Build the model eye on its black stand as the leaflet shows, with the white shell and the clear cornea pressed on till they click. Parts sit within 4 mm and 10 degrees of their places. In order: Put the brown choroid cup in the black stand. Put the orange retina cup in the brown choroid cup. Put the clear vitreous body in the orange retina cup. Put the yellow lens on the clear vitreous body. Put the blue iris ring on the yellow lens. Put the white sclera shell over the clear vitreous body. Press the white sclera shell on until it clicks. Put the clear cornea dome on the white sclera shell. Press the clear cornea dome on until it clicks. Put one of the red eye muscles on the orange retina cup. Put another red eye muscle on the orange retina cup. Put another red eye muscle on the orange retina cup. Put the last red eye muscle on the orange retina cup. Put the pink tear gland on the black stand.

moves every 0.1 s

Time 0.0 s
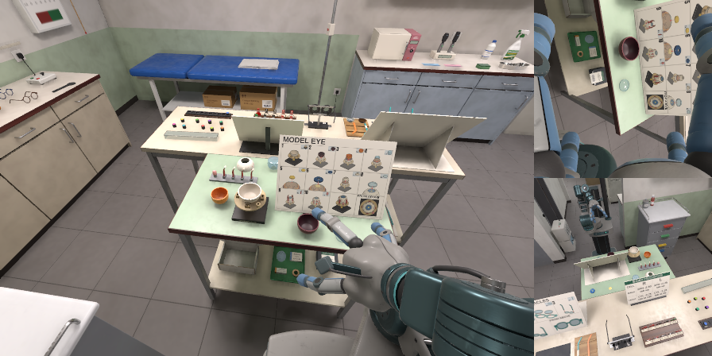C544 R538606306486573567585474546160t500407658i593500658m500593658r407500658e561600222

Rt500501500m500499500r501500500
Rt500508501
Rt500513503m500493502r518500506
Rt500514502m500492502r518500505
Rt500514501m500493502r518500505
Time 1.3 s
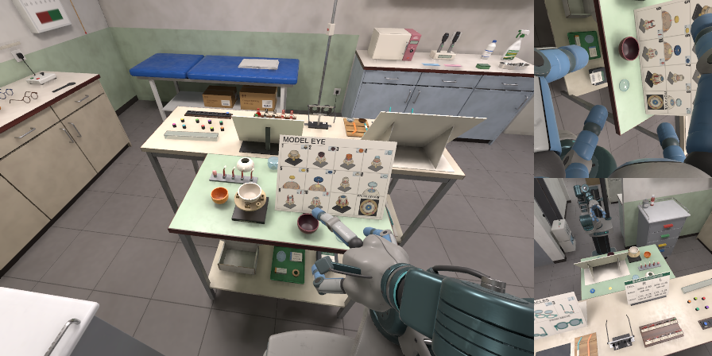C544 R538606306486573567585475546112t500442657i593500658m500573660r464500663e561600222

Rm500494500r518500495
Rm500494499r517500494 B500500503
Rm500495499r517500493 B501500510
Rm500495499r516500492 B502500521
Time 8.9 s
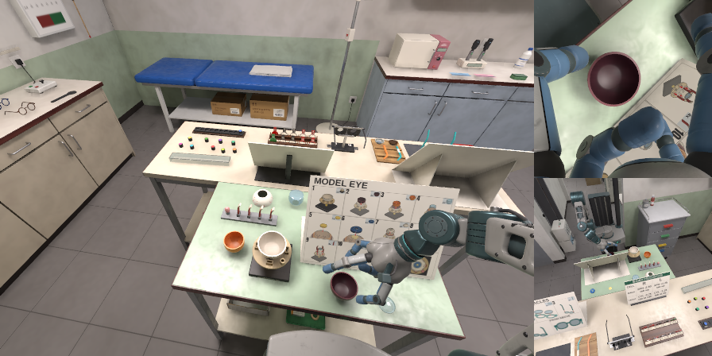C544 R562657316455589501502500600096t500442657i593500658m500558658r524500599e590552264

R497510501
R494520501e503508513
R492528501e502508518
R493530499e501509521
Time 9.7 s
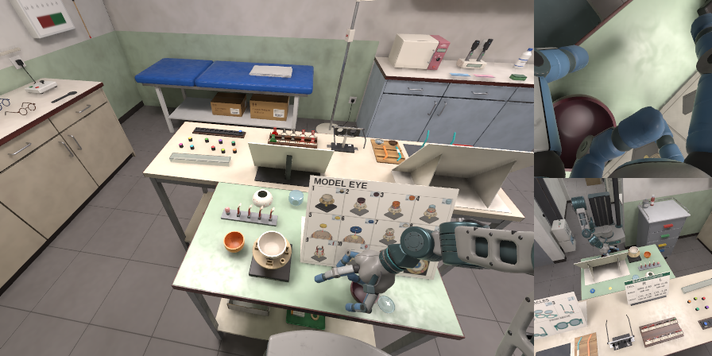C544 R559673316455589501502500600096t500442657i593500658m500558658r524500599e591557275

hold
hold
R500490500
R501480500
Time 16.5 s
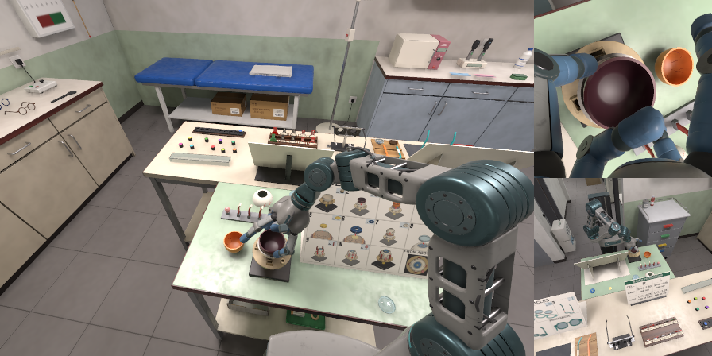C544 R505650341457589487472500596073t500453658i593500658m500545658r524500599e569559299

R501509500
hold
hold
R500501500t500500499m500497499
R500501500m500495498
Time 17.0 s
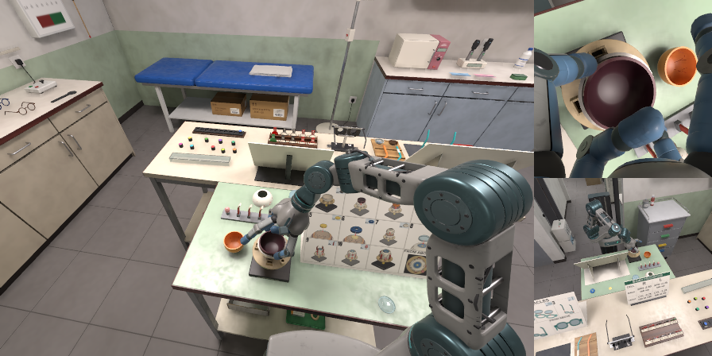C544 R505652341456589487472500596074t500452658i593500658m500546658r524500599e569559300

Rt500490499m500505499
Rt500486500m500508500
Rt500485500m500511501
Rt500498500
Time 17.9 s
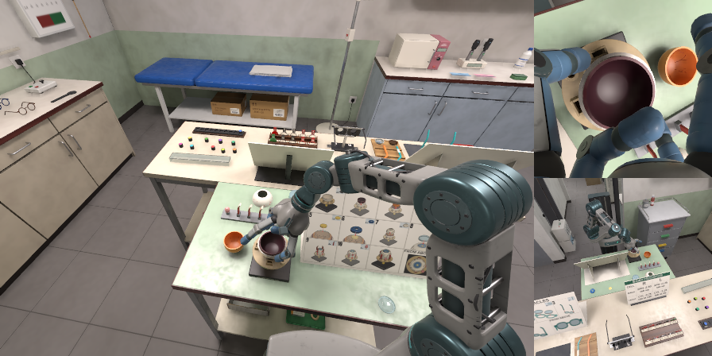C544 R505652341457589487472500596089t500446657i593500658m500554658r524500599e569559300

hold
hold
R499489500
R496479502500501500500
R481480509500503500500
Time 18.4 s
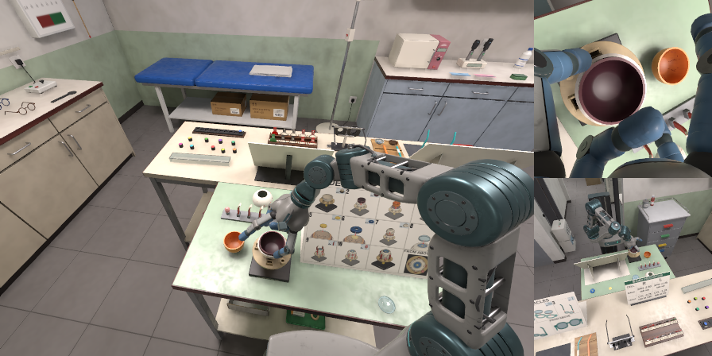C544 R504647342456589488473500596089t500446657i593500658m500554658r524500599e569558299

R466488516500505500500
R456499520500507500500
R455507520500507500500
R457515519500507500500
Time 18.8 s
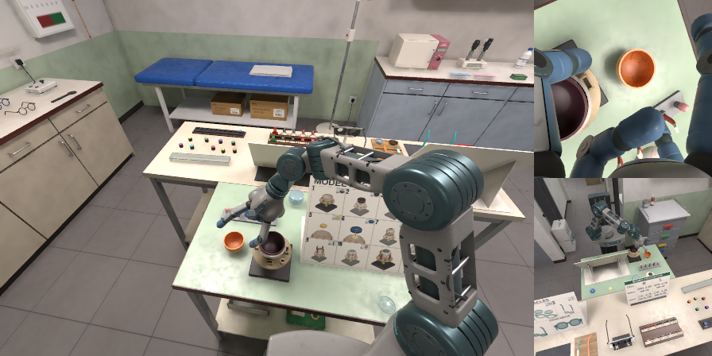C544 R486647350456589491482501598089t500446657i593500658m500554658r524500599e560561307

R461520518501506500500
R473521511501504501500
R486519505
R496512502
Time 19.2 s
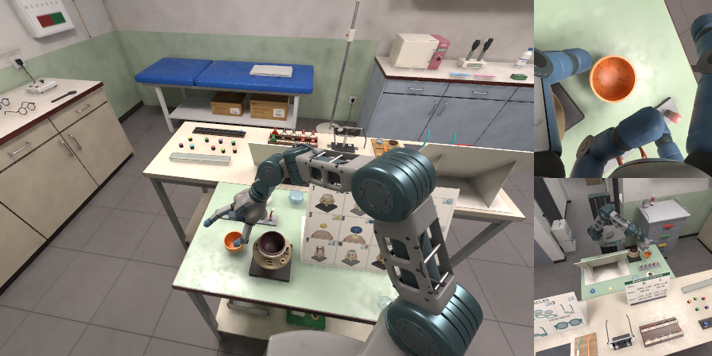C544 R477655354455589494487500599089t500446657i593500658m500554658r524500599e551565314

hold
hold
hold
R497511499
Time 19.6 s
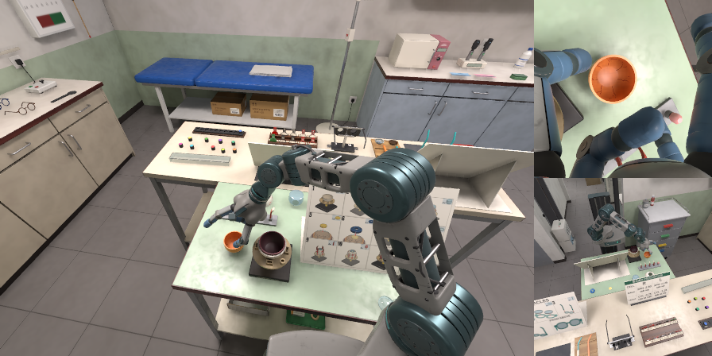C544 R476656354455589494487500599089t500446657i593500658m500554658r524500599e550565314

R494522499e493511505
R493529499
R494529499
R496524499
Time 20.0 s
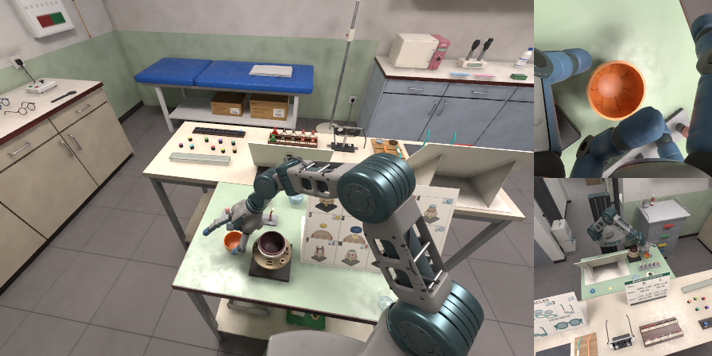C544 R473668353455589494487500599089t500446657i593500658m500554658r524500599e546570317

R499517499
R501509500
hold
hold
hold
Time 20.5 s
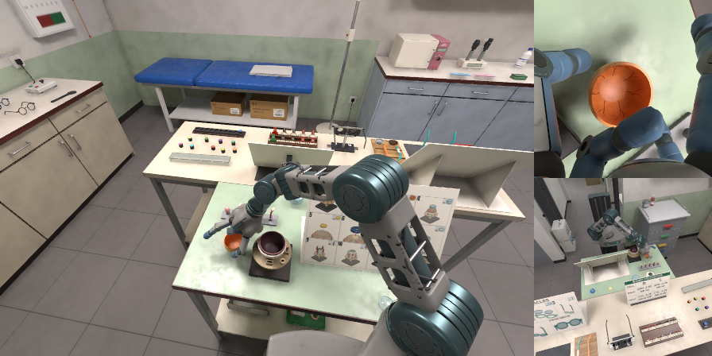C544 R473671353455589494487500599089t500446657i593500658m500554658r524500599e545572318

Rt500511500m500491500
hold
Rm500491500
Rm500491500
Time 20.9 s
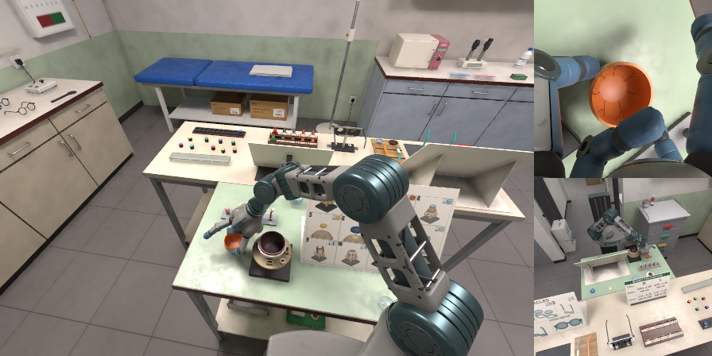C544 R473671353455589494487500599071t500456658i593500658m500546658r524500599e545572318

hold
Rm500492499
Rt500502500m500489498
Rt500503500
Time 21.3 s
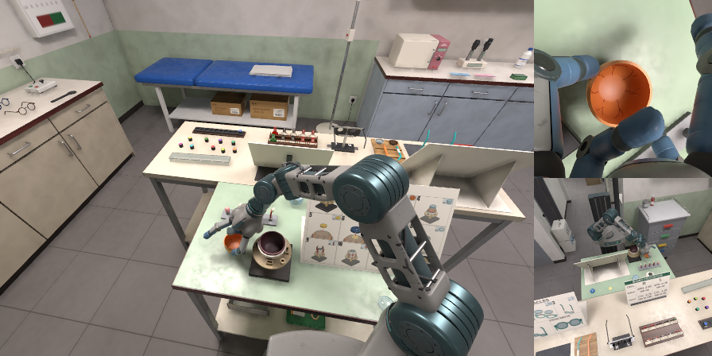C544 R473671353455589494487500599067t500455658i593500658m500541658r524500599e545572318

Rt500505499m500490498
Rt500507498
Rt500509497
hold
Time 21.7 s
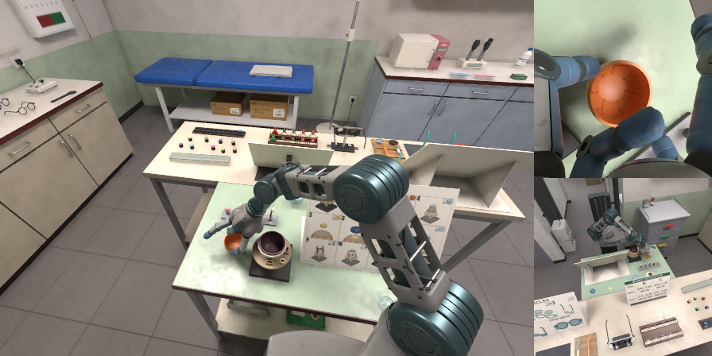C544 R473671353455589494487500599066t500456657i593500658m500541659r524500599e545572318

R500498500
R501489500500501500500
R503479499
R508467496500503500500
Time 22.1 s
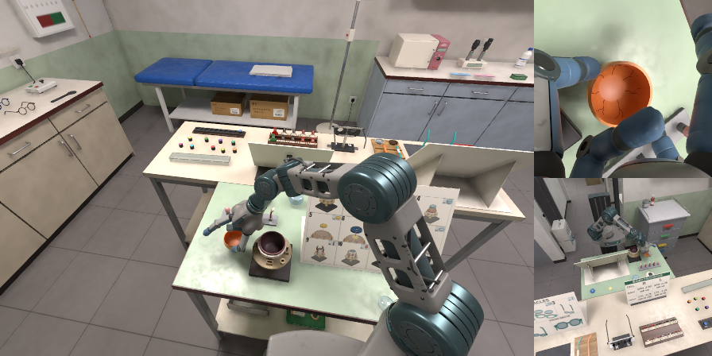C544 R474665353455589495488500599066t500457657i593500658m500541659r524500599e547570317

R514460494500505500500
R519456492500506500500
R522455491500507499500
R524456490499508499500
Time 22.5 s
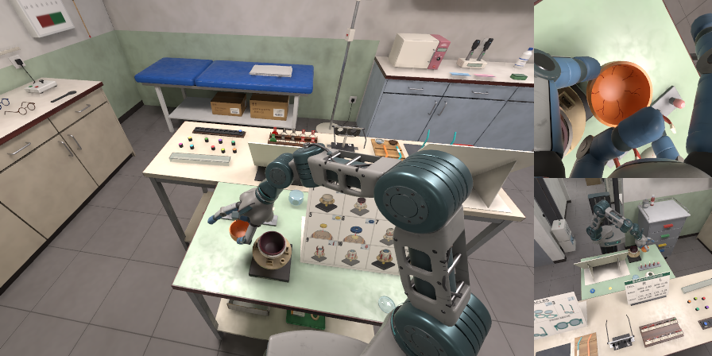C544 R482646350455589500498499600066t500457657i593500658m500541659r524500599e556560306

R526458489499508500500
R529461488500509500500
R533466487500511500500
R538475484499513499500
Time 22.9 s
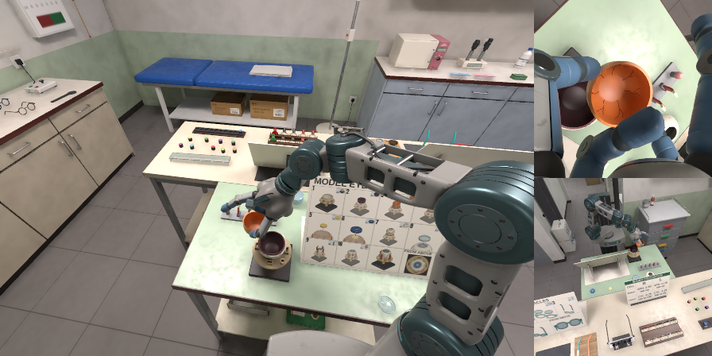C544 R493632345454589506511499599066t500457657i593500658m500541659r524500599e568554292

R543487483499514499500
R542502483499513500500
R537513484500512500500
R522518491500509499500
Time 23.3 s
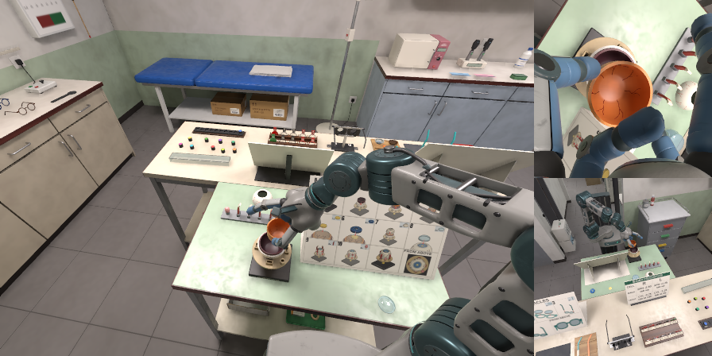C544 R511633338457589515532500595066t500457657i593500658m500541659r524500599e579551276

R507518497
R499512501499501500500
hold
hold
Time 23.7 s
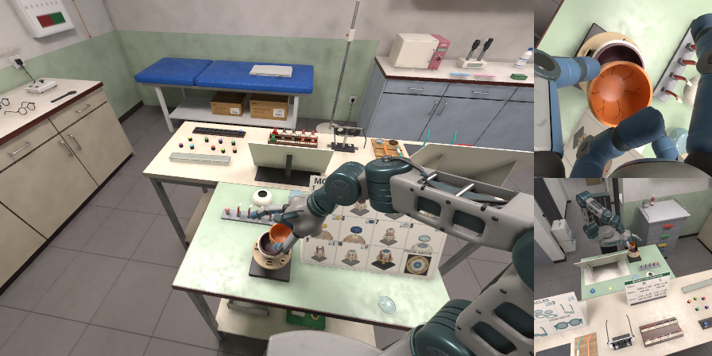C544 R512637338457589515534500594066t500457657i593500658m500541659r524500599e579551275

hold
R494506502501500499500
R487512503
R484518504502500500500
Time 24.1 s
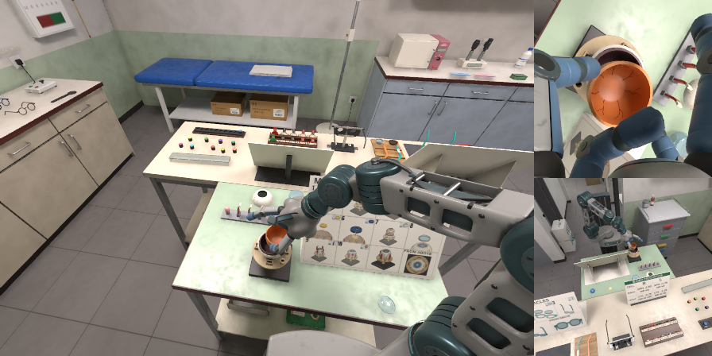C544 R509640339458589516534499594066t500457657i593500658m500541659r524500599e578551278

R485522505502500500500
R491520503e489505509
R497517501
R501512499
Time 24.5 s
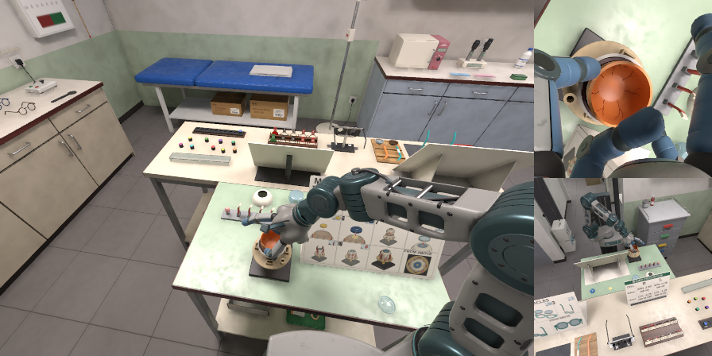C544 R505648340458589517534498594066t500457657i593500658m500541659r524500599e573553282

R500509500
R500505500
hold
hold
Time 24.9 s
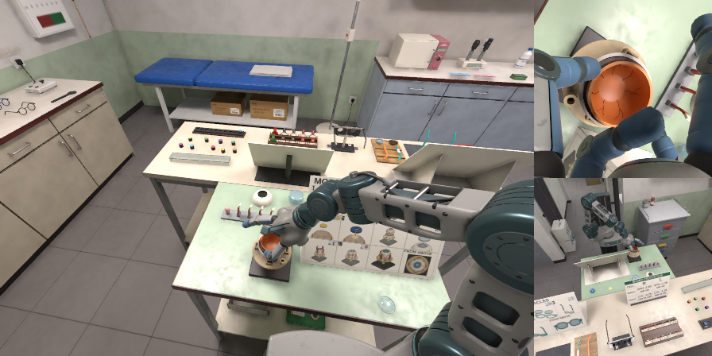C544 R505650340458589517534498594066t500457657i593500658m500541659r524500599e572553283

hold
Rt500494500m500508500
Rt500490500
Rt500488500m500508500
Rt500496501m500505500
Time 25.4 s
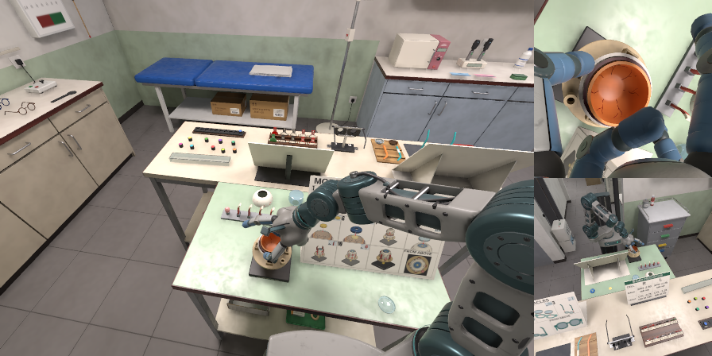C544 R506650340458589517534498594082t500448657i593500658m500548659r524500599e573553283

Rt500502501m500502499
Rt500505500m500500499
Rt500503500
hold
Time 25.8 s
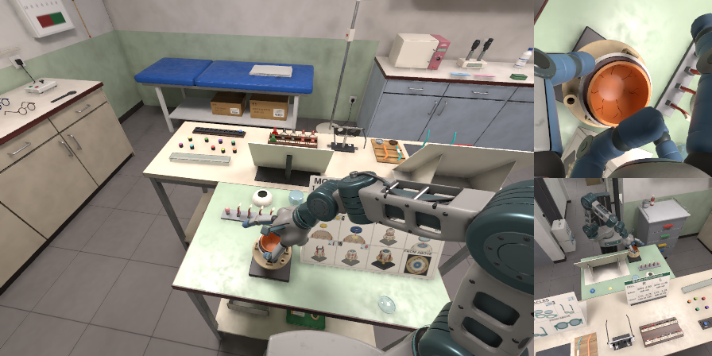C544 R506650340458589517534498594080t500450657i593500658m500550658r524500599e573553283

hold
R500489503500502500500
R499479506500505500500
R499478513500510501500
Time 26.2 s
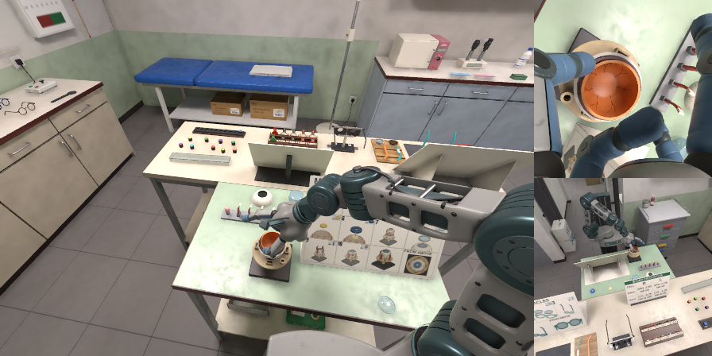C544 R505646341458589519537498593080t500450658i593500658m500549658r524500599e574553282

R498485521501515502500
R498491525501519502500
R498494526501520501500
R498496527501519501500
